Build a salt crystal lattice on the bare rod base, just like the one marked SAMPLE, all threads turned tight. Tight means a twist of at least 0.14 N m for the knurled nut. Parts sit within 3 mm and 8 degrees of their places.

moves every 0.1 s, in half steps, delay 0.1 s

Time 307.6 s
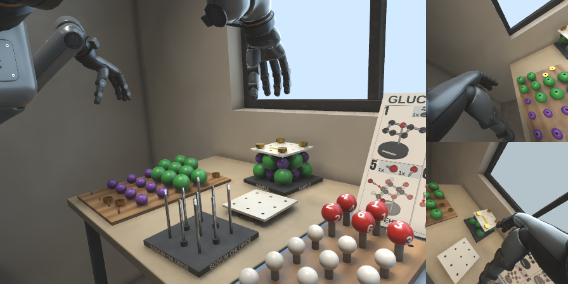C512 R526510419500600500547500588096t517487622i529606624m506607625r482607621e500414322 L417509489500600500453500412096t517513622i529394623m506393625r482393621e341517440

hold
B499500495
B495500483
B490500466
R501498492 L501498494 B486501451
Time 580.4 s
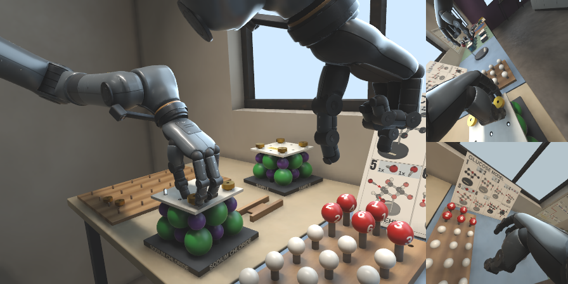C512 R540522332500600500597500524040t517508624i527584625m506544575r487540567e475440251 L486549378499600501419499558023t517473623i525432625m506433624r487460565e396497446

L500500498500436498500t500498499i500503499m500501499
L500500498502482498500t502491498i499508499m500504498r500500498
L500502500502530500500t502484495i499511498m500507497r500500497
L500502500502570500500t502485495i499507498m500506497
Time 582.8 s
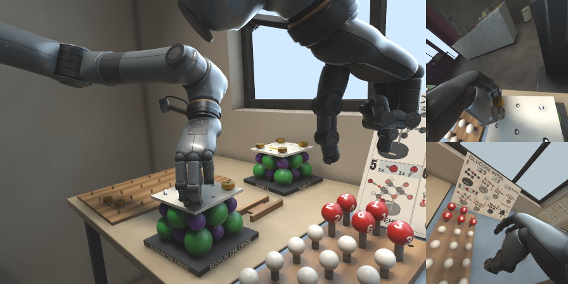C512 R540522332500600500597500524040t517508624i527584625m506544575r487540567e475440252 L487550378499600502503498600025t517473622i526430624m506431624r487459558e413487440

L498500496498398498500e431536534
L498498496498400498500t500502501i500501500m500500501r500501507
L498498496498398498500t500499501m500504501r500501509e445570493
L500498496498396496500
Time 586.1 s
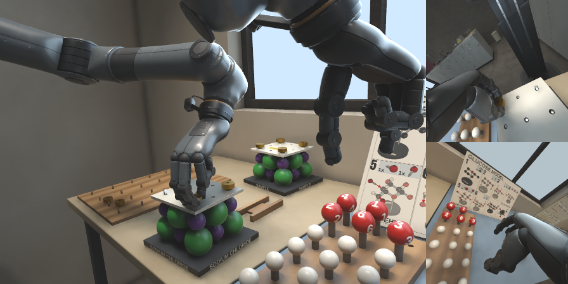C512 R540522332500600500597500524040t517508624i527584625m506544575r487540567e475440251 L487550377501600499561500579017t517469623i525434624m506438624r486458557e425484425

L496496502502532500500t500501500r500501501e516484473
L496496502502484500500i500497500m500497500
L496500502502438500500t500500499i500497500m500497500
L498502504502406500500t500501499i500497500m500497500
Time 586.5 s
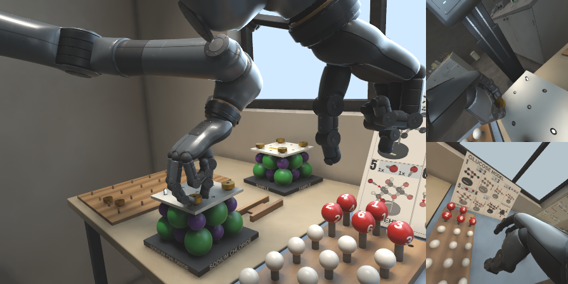C512 R540522332500600500597500524040t517508624i527584625m506544575r487540567e475440251 L487549377500600499579500561022t517473624i525433624m506437624r487458557e429482418

L498500504502392500500i500499500e432520596
L496500502500386500500t501500500i500501500
L496500502498388500500t501501500i500502500m500497500r500501503
L498502500500392500500i500501500r500501505
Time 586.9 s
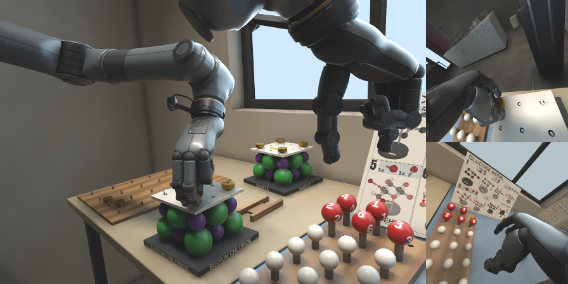C512 R540522332500600500597500524040t517508624i527584625m506544575r487540567e475440252 L487549377500600501517499598025t516474623i526430624m506434624r487458557e416486437

L498502498500396498500t500501500r500501505e432520548
L498502498498400498500r500500506e432544528
L498500496498402498500t500498501i500501501m500503501r500500505
L498498496500398498500t500496500i500503500m500504500
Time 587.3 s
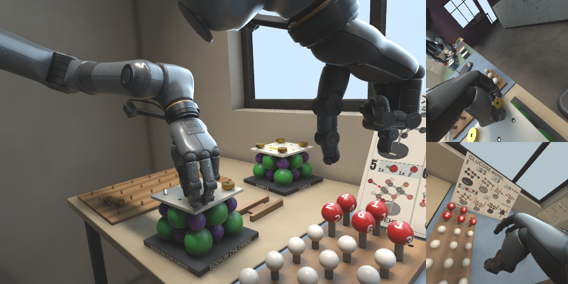C512 R540522332500600500597500524040t517508624i527584625m506544575r487540567e475440251 L486550377499600501444498583027t517475623i525432624m506431624r487459563e402491447

L498498496500398496500t500496500i500504500m500505500
L500498496500412496500t500496500i500505500m500501500
L502498500500438498500t500499500i500502500
L500500502500486498500t500495499m500505498r500500499
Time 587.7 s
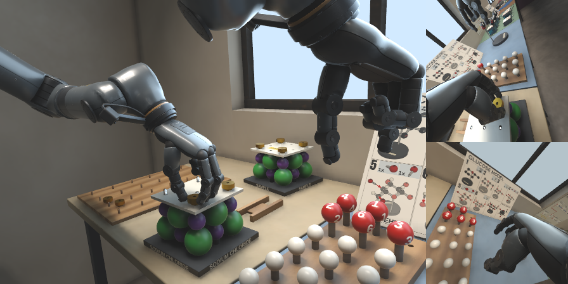C512 R540522332500600500597500524040t517508624i527584625m506544575r487540567e475440251 L486549377499600500404499526021t517471623i525435625m506433625r487459566e394505442

L498500502502534498500t501488497i500503499m500508497r500500497
L498500502502574500500
L500500502500596500500t501487496i500506498m500508497r500500497
L500500504498602500500t501486496i500507498m500509497r500500497
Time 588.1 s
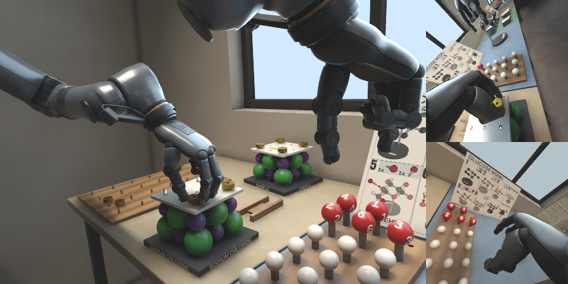C512 R540522332500600500597500524040t517508624i527584625m506544575r487540567e475440251 L486549377499600501409499542018t517469623i525436624m506434625r487459564e395502444

L502498504498600500500t501486495
L502498504498598500500t500486495r500500497e553460483
L502498502498600498500
L502496500498604498500r500499497
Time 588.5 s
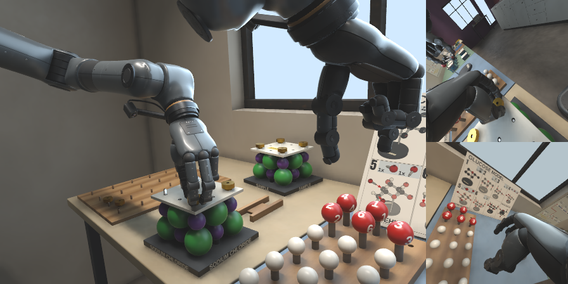C512 R540522332500600500597500524040t517508624i527584625m506544575r487540567e475440251 L486550377499600501462498592017t518469623i525436624m506434625r487459561e405488446

L504496500498610500500
L504498498500614500500
L502496498500614500500r500499498
L502496496500602500500t499492498i500504499m500505498r500500499
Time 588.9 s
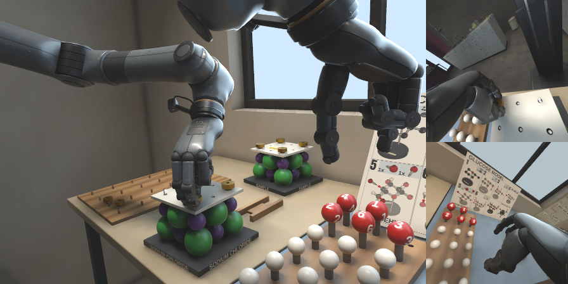C512 R540522332500600500597500524040t517508624i527584625m506544575r487540567e475440252 L486550378501600500539500592017t518469623i525436624m506434625r487458558e420486432

L502496496500580500500t500499500i500501500m500501500r500500501e549474421
L500496496502544500500t500501500i500499500m500499500
L500496496502494500500t500501500i500498500m500498500
L498498498502448500500t499501500i500498500m500497500
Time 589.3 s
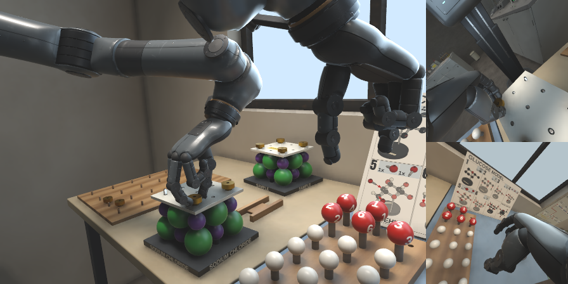C512 R540522332500600500597500524040t517508624i527584625m506544575r487540567e475440252 L487549378500600499583500556020t519471623i525435625m506434625r487458558e429481417

L498500502500414500500t499501500i500498500m500497500
L498502502500394500500t500500499i500498500e436522594
L496500502500388500500i500499500
L496500500498390500500
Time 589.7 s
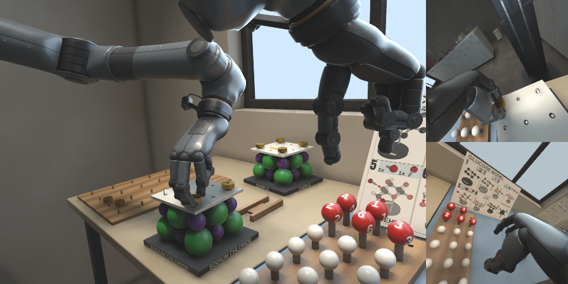C512 R540522332500600500597500524040t517508624i527584625m506544575r487540567e475440251 L487549377500600501540499591025t518473623i525433625m506431625r487458558e421485431

L498500500498394500500t500501500r500501502
L498502498500396500500t499502501i500499500r500501504
L496502496500400498500r500501505e435536532
L498500496498402498500t499500501i500502500m500503500r500501506
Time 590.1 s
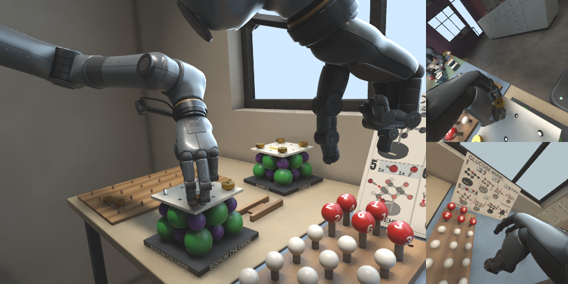C512 R540522332500600500597500524040t517508624i527584625m506544575r487540567e475440251 L487549378499600502463498593026t518474623i525432625m506430625r487459560e406487446

L498500496498400498500t499496500i500505500m500506499
L500500496500398498500t499495500m500506500r500500503e461580469
L502500496502410498500t500495500i500499500m500501500
L502500500502430498500t500498499i500501499m500502499
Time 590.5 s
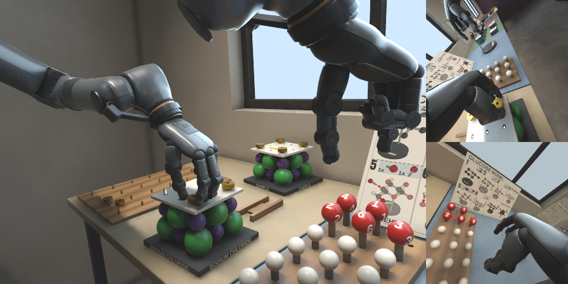C512 R540522332500600500597500524040t517508624i527584625m506544575r487540567e475440251 L486549377499600500410499543021t517472624i525435625m506434625r487460566e395501445

L500500500502458498500t501491497i500504498m500506497r500500498
Lt502485495i499509498m500509496r500500497
Lt502484495m500510496
Lt502489497i500505499m500508497r500500497
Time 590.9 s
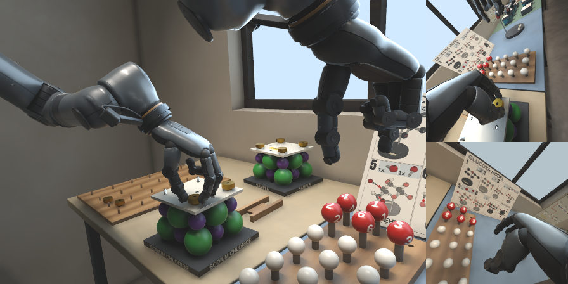C512 R540522332500600500597500524040t517508624i527584625m506544575r487540567e475440251 L486549377500600499401500511018t517470623i525436624m506434625r487460565e394508439

Lt501491498i500504499m500507498r500500497
hold
L498500502r500500497
L498502504
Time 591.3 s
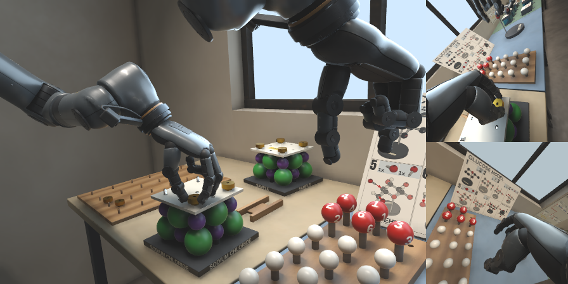C512 R540522332500600500597500524040t517508624i527584625m506544575r487540567e475440251 L486549377500600500401500511018t517470623i525437624m506434625r487459561e394508439

Lt501489497r500499497
L498502504t501487497i500505499m500508497
Lt502486495i500506498m500509496r500499498
Lt502485495i499507498r500499498
L498502504500508500500
L498502504500528500500r500499499
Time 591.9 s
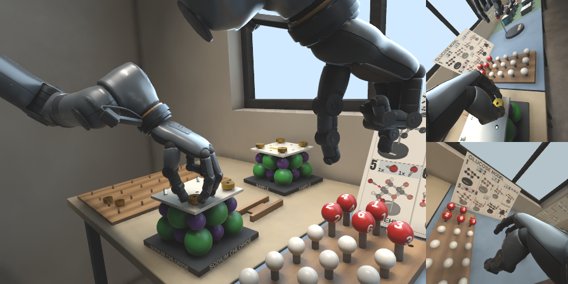C512 R540522332500600500597500524040t517508624i527584625m506544575r487540567e475440251 L486549377500600500401500511017t517469623i525437624m506434624r487458557e394508439

L498502504502554500500
L499504506500582502500
L499504506500598502500t499486496m500509497
L501502508500600500500
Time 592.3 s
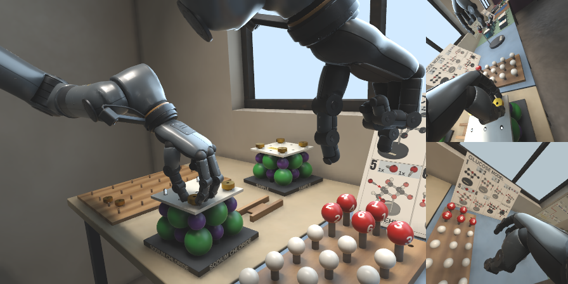C512 R540522332500600500597500524040t517508624i527584625m506544575r487540567e475440251 L486549377500600501412499547017t518469623i525436624m506435624r486457556e395501445

L501502508500594500500
L503504508500596500500
L503502506498600500500
L503502506498606502500
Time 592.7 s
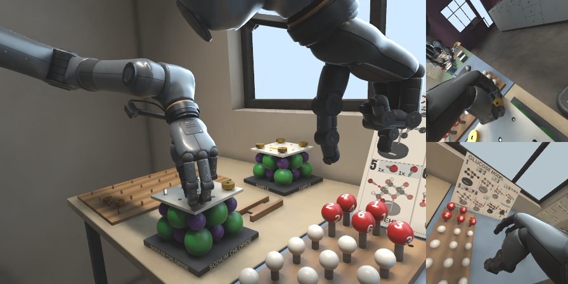C512 R540522332500600500597500524040t517508624i527584625m506544575r487540567e475440251 L486550377500600502465499594017t518469623i525436624m506434624r486457556e405487446

L504502504500610502500
L504502504500612500500
L502504502500612500500t500488496
L502504502500598500500t500494498i500504499m500504498
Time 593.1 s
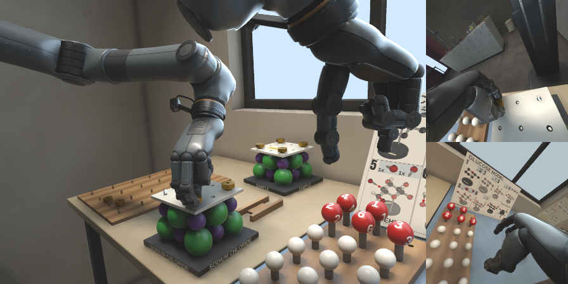C512 R540522332500600500597500524040t517508624i527584625m506544575r487540567e475440252 L486550378501600500543500590017t517469623i525436624m506434625r486457556e420485431

L500502502502576500500t501500500i500499500m500499500e544478428
L500502502502534500500t500501500
L500504502502484502500t500501500i500498500m500498500
L498502502500440500500t499502500i500498500m500498500
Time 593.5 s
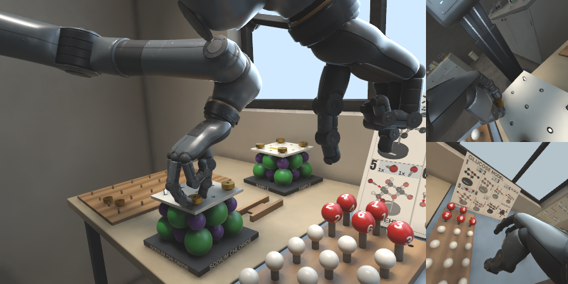C512 R540522332500600500597500524040t517508624i527584625m506544575r487540567e475440252 L487550378501600500583500556020t518470623i525435624m506433624r486457556e429481418

L498500502500408500500i500497500m500498500
L498500502500392500500e432520596
L498500500498388500500t500501500m500499500
L498500498498390500500
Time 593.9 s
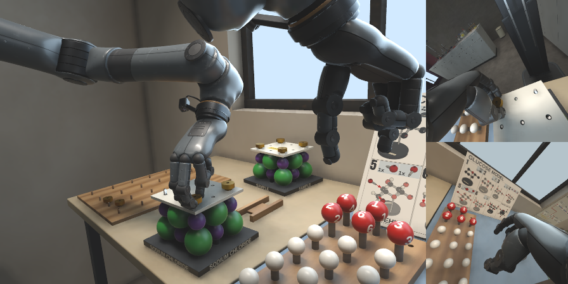C512 R540522332500600500597500524040t517508624i527584625m506544575r487540567e475440252 L487550378500600501537499593024t517472623i525432624m506430625r486457556e420485432

L498500500500392500500e430500568
L498500500500396498500m500501500e432514550
L500500498498402498500e434542528
L500500496498402498500t500499501i500499500m500503500r500503511
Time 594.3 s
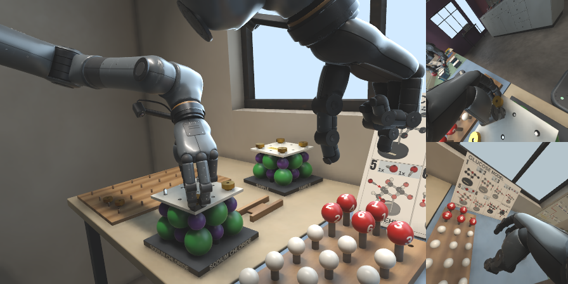C512 R540522332500600500597500524040t517508624i527584625m506544575r487540567e475440251 L486550378499600502459498591026t517472623i526430625m506430625r486457556e405487447

L500500498500398498500t500498501i500499500m500505500
L500498498500400498500t500497500m500505500
L500498496500414498500t500497500m500505500
L502500498502440498500t500497499i500502500m500502499r500499500
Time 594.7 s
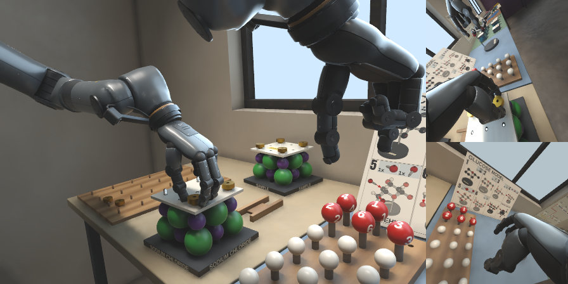C512 R540522332500600500597500524040t517508624i527584625m506544575r487540567e475440251 L486550378499600500408499540023t517471624i526429625m506433625r487460567e395501445

L500500500502488498500t501491497i500505499m500505497r500500498
L500500500502534500500t502484495i499508498m500508496r500500497
L500500500502572500500t502486496i500506499m500506497r500500497
L500500502500596500500t501489497i500504499m500506498r500500497
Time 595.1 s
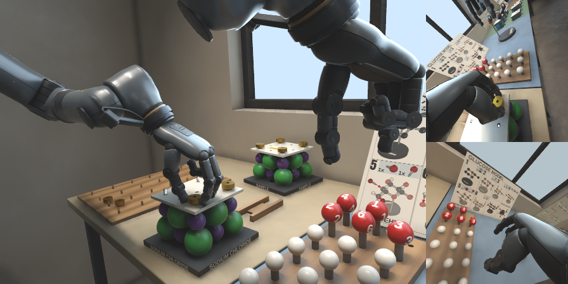C512 R540522332500600500597500524040t517508624i527584625m506544575r487540567e475440251 L486550378499600500404499528019t517469623i525432624m506434624r487460565e394504443

L500500502498600500500t501487496i500505499m500507498r500500497
L500498502498596500500t501486496i499507499r500500497e549438504
L500498502500596500500i499508498m500509497r500500497
L500498500500600500500r500500497
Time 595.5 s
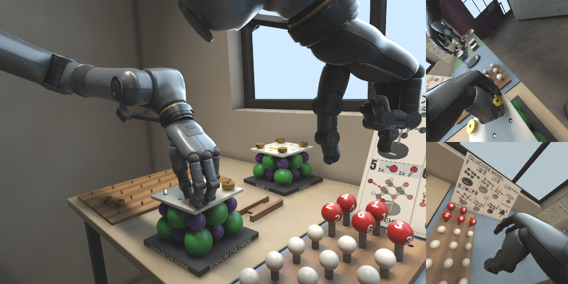C512 R540522332500600500597500524040t517508624i527584625m506544575r487540567e475440251 L486550378500600501445499583018t518468623i526431624m506434624r487460561e402489448

L498498498500602500500
L498498500498608500500r500499498
L498498500500612502500
L496498500500612500500
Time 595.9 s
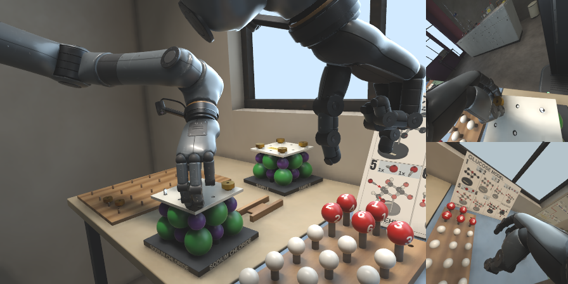C512 R540522332500600500597500524040t517508624i527584625m506544575r487540567e475440251 L487550378501600500517500598018t517468623i525432624m506434625r487460558e415486437

L496498500500604500500t501491497i500504499m500506498e560474408
L496498502502582500500t500498500i500501500m500501500
L494496503502548500500t501500500i500498500m500499500
L494498505502498500500t501500500i500497500m500498500
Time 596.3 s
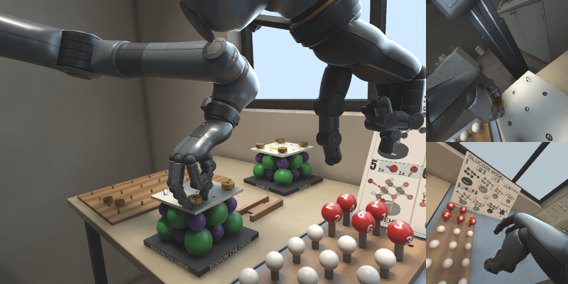C512 R540522332500600500597500524040t517508624i527584625m506544575r487540567e475440251 L487550378500600499579500561019t516470623i525433624m506434625r487459558e429482419

L496500504502452500500t501500499i500496500m500497500
L498502504502414500500i500498500m500497500e455514580
L498502502502394500500i500501500
L498500502500388500500i500503500
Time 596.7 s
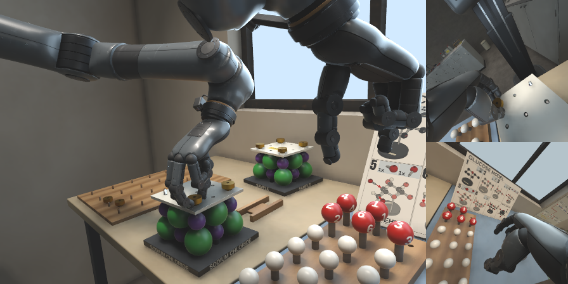C512 R540522332500600500597500524040t517508624i527584625m506544575r487540567e475440252 L487550378500600500560500580024t516471623i526430624m506431625r487459558e425484426

L498498500498388498500t500502500r500501502
L498500500500392498500t500503501r500501503e426502575
L498500500500398500500
L500500500498402498500t500502500e435530536
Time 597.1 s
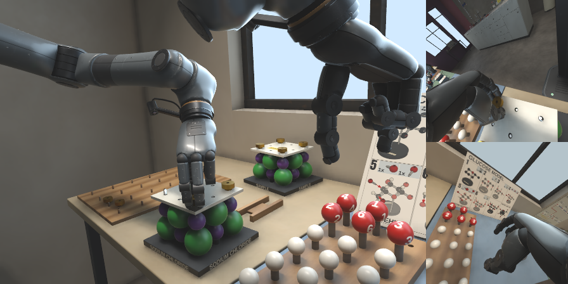C512 R540522332500600500597500524040t517508624i527584625m506544575r487540567e475440252 L486550378500600502484498599025t516473623i525432624m506430625r487460559e409486443

L500502500498406498500t501500500i500498501r500500503e435558516
L500500498498404498500t500495500r500500506
L500500498500398498500t500496500i500499500
L500498496500404496500t500496500
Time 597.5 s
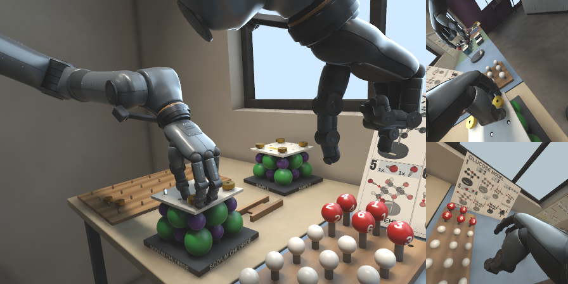C512 R540522332500600500597500524040t517508624i527584625m506544575r487540567e475440251 L486550378498600501423498564027t517473623i526429625m506430625r487460563e398495447

L500498496502424496500t500499500i500503500m500502500
L500498496502452498500t501493498i499506499m500505498r500500499
L500498498500478500500t501486495i499509498m500508497r500500497
Lt502484495i499509498m500508498
